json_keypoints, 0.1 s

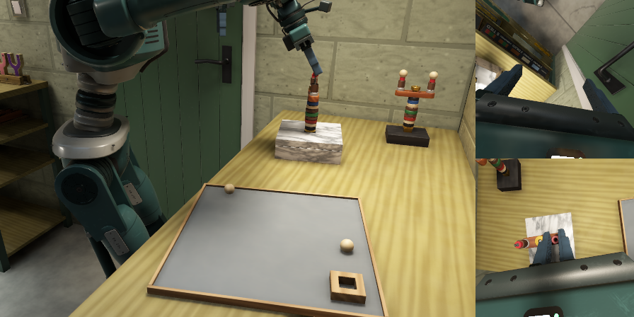R 549 -46 247, 49 -11 -87, -23 -97 0, 14. L 330 350 305, 0 0 -100, 0 100 0, 110. Base. Camera 220 -1041 436, 11 91 -40, 99 -12 1
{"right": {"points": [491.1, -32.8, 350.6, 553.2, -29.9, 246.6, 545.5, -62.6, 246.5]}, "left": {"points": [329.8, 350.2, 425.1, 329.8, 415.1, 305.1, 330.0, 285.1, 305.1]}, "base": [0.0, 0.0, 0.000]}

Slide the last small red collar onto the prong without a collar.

{"right": {"points": [491.0, -32.8, 345.5, 551.7, -36.5, 241.6, 547.1, -56.1, 241.5]}, "left": {"points": [329.9, 350.1, 425.1, 329.9, 415.1, 305.1, 330.1, 285.1, 305.1]}, "base": [-0.2, -0.1, 0.000]}
